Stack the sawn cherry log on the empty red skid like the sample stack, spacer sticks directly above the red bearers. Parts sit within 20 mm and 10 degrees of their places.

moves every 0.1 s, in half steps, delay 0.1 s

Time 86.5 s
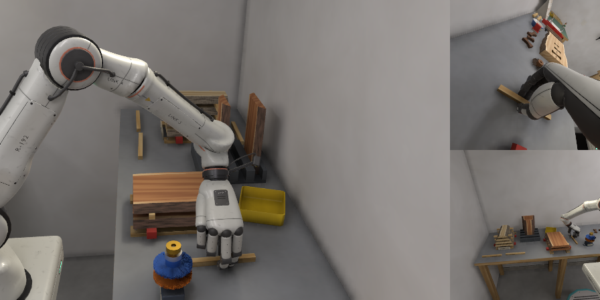C525 R511676470500600501521501402016t521545677i534582678m509583678r486557593l469556585e430553451

Rt501503499i500494500m500495500
Rt501506498i500498499m500499499
Rt501510497i499498498m500498498r500500497l501500498
Rt501515496i499498498m500498498r500500496l501501496
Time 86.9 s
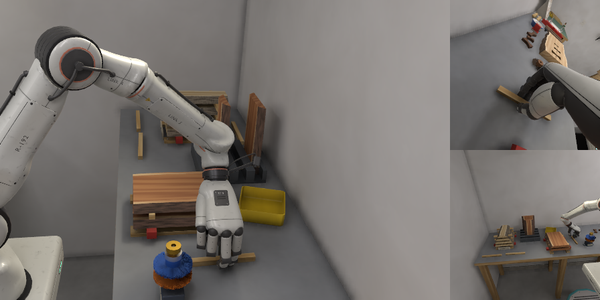C525 R511676470500600501521500402013t521545677i534579678m509580678r486557593l469556585e430553451

R499502496r500500496
R498488500i499496499r500500496l501501496
R498468509t501511497i499495498m499495498r500500496l501501497
R496440519500496500500i499494498r500501496l501501497
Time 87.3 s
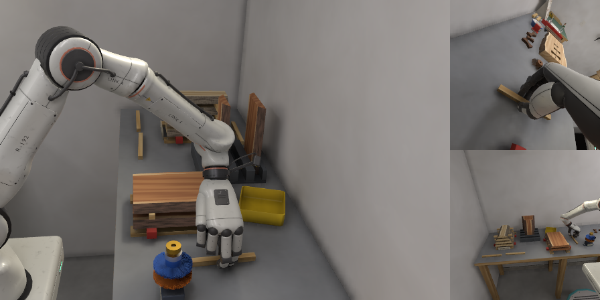C525 R511674470500600500521500402012t521549677i534581678m509582678r486557588l470557580e430553451

R490420527500490500500r500501496l500501497
R478408531500482500500
R465406536500472500500r499501496l500501497
R457414536500466500500
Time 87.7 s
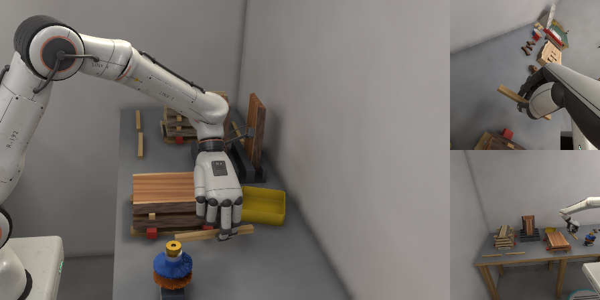C525 R508657477500600500531500405011t521548677i534581678m509581678r486558584l470558576e422548449

R453420537500464500500r500501497l500501497
R453430537500462502500
R453440537500462502500r500502498
R453448537500462502500
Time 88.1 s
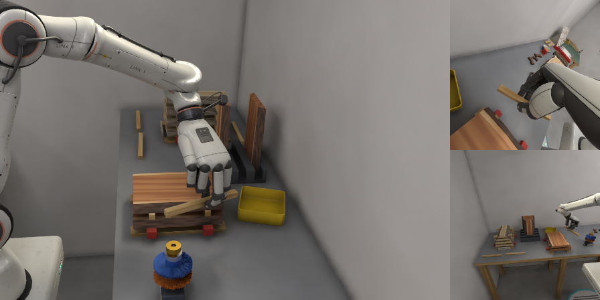C525 R498640485500600500556500417011t521548677i534581678m509581678r486559580l469559573e409542442

R451454537500462500500
R453466537500464500500
R453474537502462502500
R453484537502462502500
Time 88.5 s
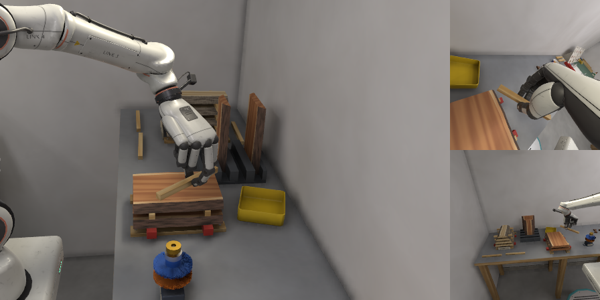C525 R487632494501600499577499437011t521548677i534581678m509581678r486560580l469559573e399539435

R453492537502462502500
R453502537502464502500
R452508535502464502500
R450514535502462502500
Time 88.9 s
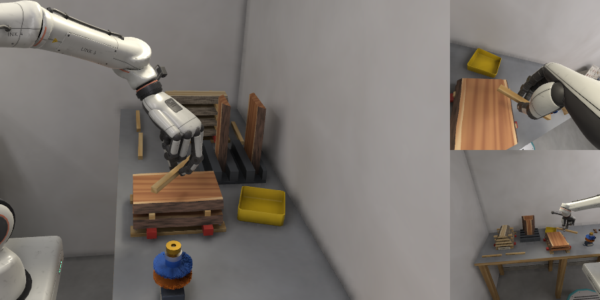C525 R477631502500600499592500461011t521548677i534581678m509581678r486560580l469559573e393537428

R453516537502462502500
R455518537502462502500
R453518537502462502500
R452518535502462500500
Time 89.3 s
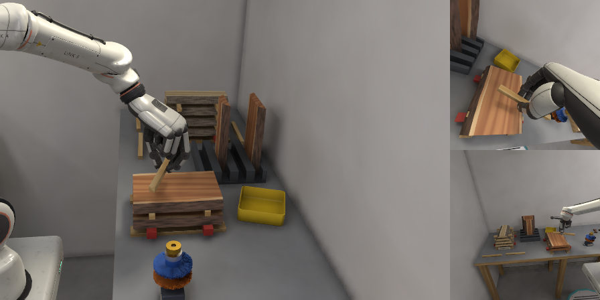C525 R467635511500600499599500489011t521548677i534581678m509581678r486560580l469559573e389537424

R454518535502464502500
R456526532502466502500
R465532528502472502500
R481534514502484502500
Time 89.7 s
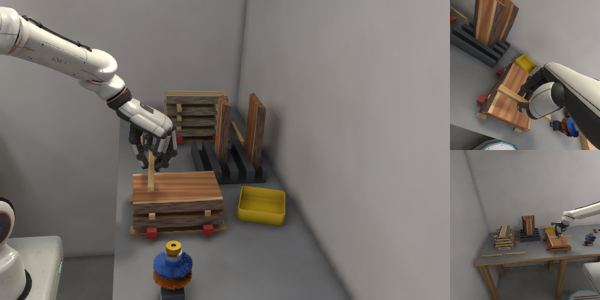C525 R457640519501600499599500516011t521548677i534581678m509581678r486560580l469559573e388537421

R493532504502494502500
R500520498
R502506498
hold
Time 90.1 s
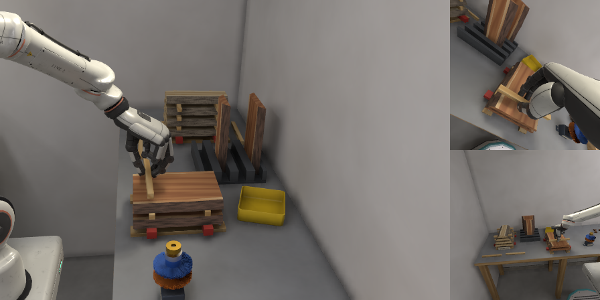C525 R455646520500600499598500521011t521548677i534581678m509581678r486560580l469559573e389537423

hold
hold
hold
R504500499
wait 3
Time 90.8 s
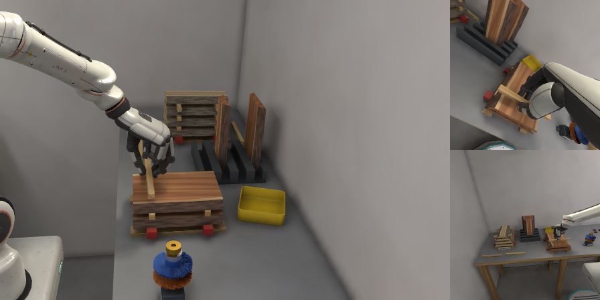C525 R456646521500600500598500521011t521548677i534581678m509581678r486560580l469559573e389537423

R500508498500502500500
R502516498
R502520498500502500500
R502518498
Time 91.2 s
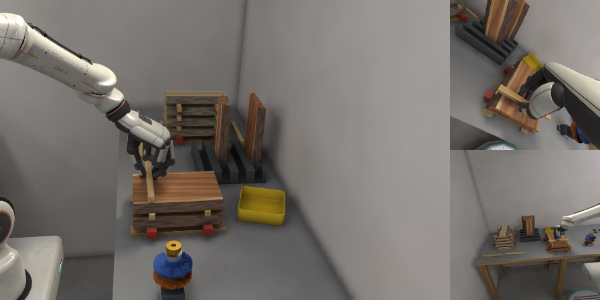C525 R456648521500600500598500520011t521548677i534581678m509581678r486560580l469559573e389537424

R500516498500502500500
R500514498
hold
hold
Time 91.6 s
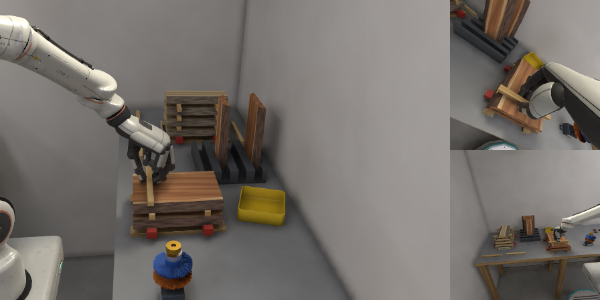C525 R456652521500600500598500519011t521548677i534581678m509581678r486560580l469559573e390537427

hold
Rt500505499i499497499m500497499
Rt500501500i500499500m500499500
Rt500499500i500501500m500501500
Rt500499500i500502500m500502500
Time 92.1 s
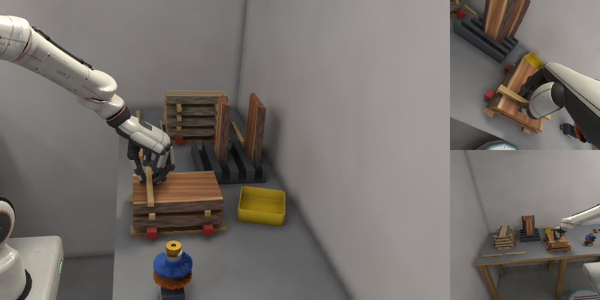C525 R456652521500600500598500519013t521547677i534581678m509582678r486560580l469559573e390537427

Rt500498500i500503500m500503500
Rt500498500i500503500m500503500
Rt500496500i500506500m500505500r500500504l501498503
Rt501499500r500498505l501497505
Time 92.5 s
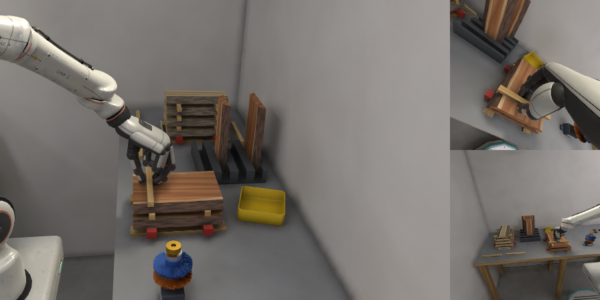C525 R456652521500600500598500519018t521545677i534584678m509585678r486560580l469559573e390537427

Rr500496506l501497508
Rr500498507
Rl500500504
Rr500500506l500500503
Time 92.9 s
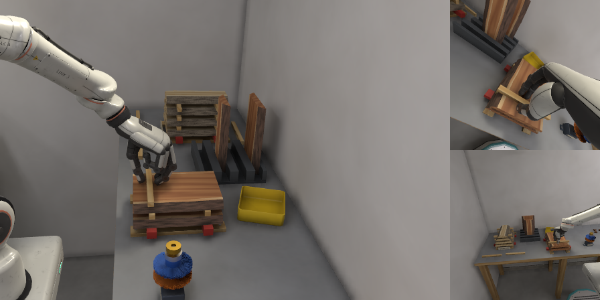C525 R456652521500600500598500519023t521544677i534589678m509588678r486557587l470556580e390537427

Rr500500503
Rr500500503l501500502
Rl501500502
R500490498t500497500i500503500m500504500
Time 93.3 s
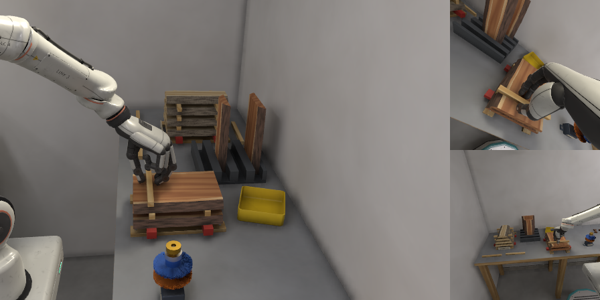C525 R456652521500600500598500519023t521544677i534589678m509588678r486557593l470556584e390537427

R500474498
R497450507
R495428522
R489422545
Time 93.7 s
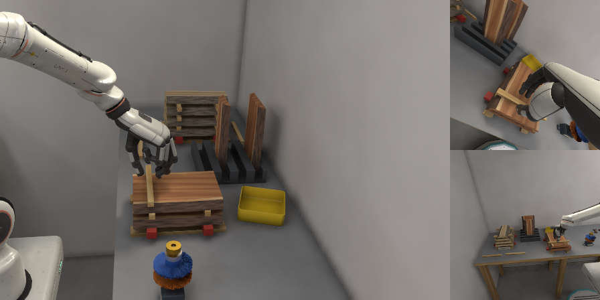C525 R456645522500600500598500518030t521541677i534592678m509592678r486557593l470556585e389537425

R482430569
R477442589
R474454598
R473470600
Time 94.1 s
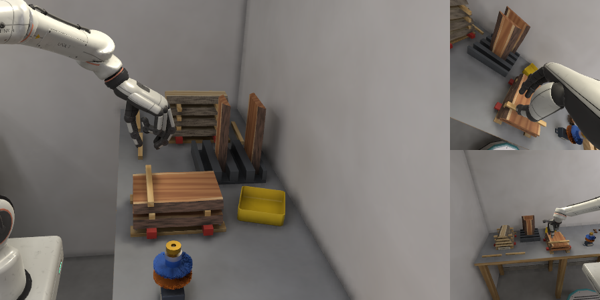C525 R452630538500600500598500518030t521541677i534592678m509592678r486557593l470556585e391538431

R472484604
R472498606
R474512604
R475526602
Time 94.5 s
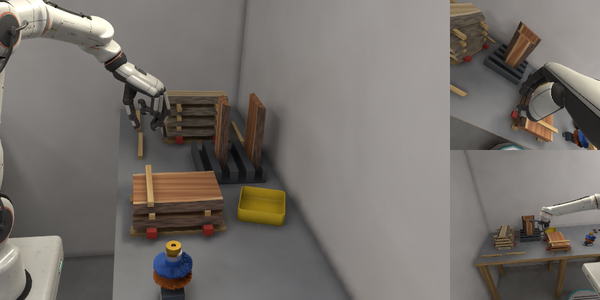C525 R446628561500600499598500518030t521541677i534592678m509592678r486557593l470556585e394542449

R473538600
R474546596
R477552591504500499500
R477560591
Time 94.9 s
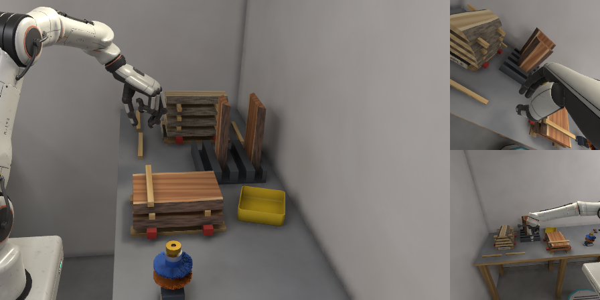C525 R440636583500600499598501518030t521541677i534592678m509592678r486557593l470556585e395551470

R477562589
R476560587
R476560587
R481564580
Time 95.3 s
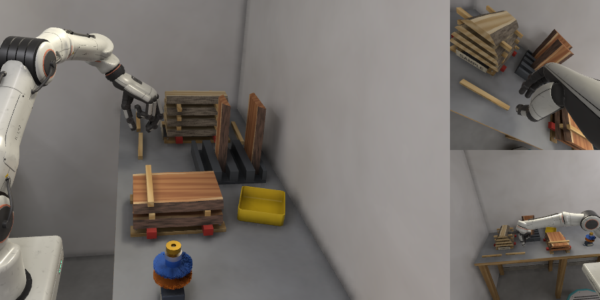C525 R434649603500600499598500518030t521541677i534592678m509592678r486557593l470556585e395567488

R486566567
R491558543
R496546517
R501528504
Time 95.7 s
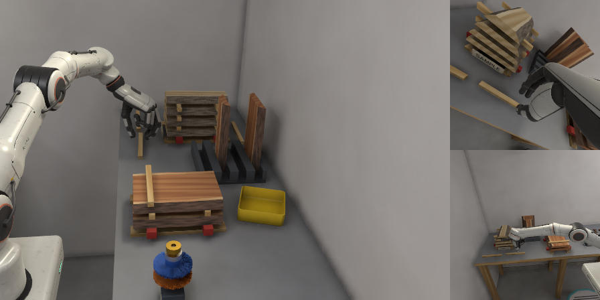C525 R431663615500600499598500518030t521541677i534592678m509592678r486557593l470556585e394587502

R502510498
hold
hold
hold
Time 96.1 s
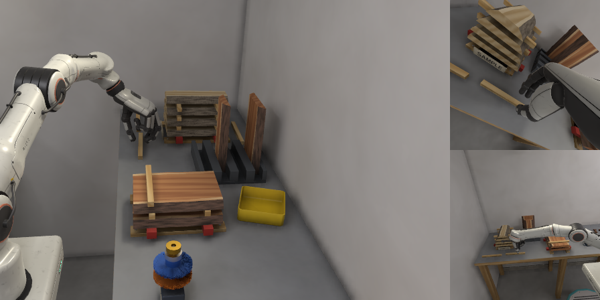C525 R431665616500600500598500518030t521541677i534592678m509592678r486557593l470556585e394588502

R502512498500502500500
R502524500
R502534500500502500500
R502530502
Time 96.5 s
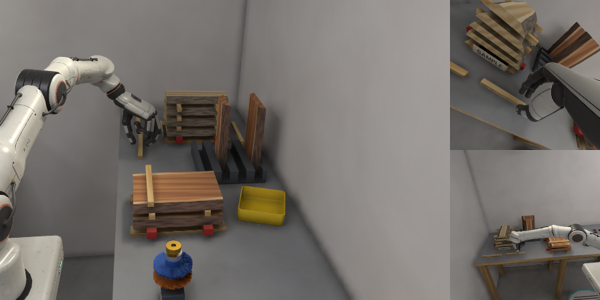C525 R432669616500600500599500517030t521541677i534592678m509592678r486557593l470556585e394590503

R500526500
R500520498
R499514496
R499512496
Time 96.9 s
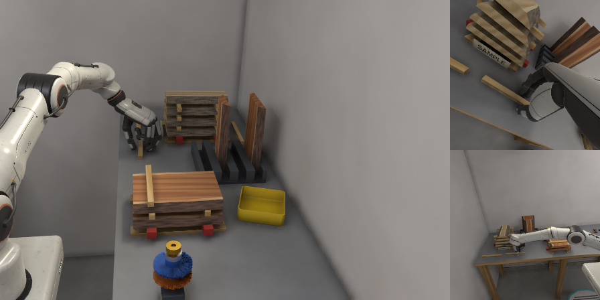C525 R432675616500600500599500517030t521541677i534592678m509592678r486557593l470556585e394592504

R500508498500502500500
hold
hold
Ri500501500
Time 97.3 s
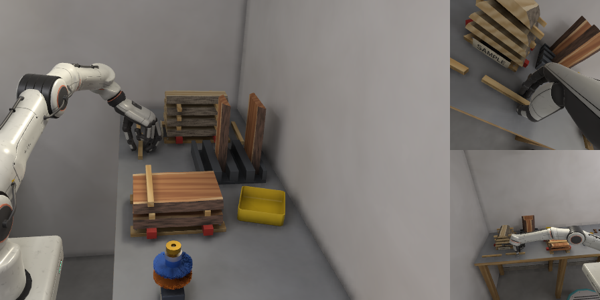C525 R432675617500600500599500516030t520541677i534591678m509592678r486557593l470556585e394593504

Rt501505500i500497500m500496500
Rt501507500i500495500m500494500
hold
Rt501508500i500494500m500494500
R503510495t502508499i500495500m500494500
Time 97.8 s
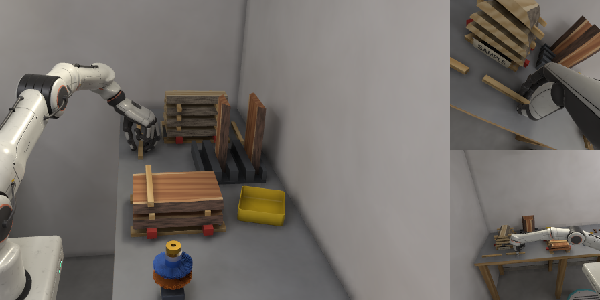C525 R431675617499600500599501516022t520543678i534587678m509587678r486557593l470556585e394593504

Rt502509499i500495500m500494500
Rt501510499i500494500m500494500
Rt501506499i500494500m500497500
Ri500499500m500498499
